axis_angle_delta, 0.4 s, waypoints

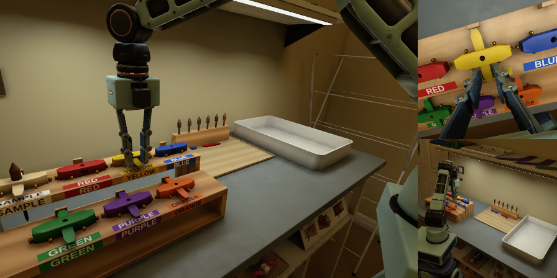R 615 154 164, 0 0 -100, -35 -94 0, 24. Base. Camera 224 499 409, 46 -81 -36, -85 -52 7

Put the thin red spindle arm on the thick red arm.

position: 0.0 -0.3 1.1
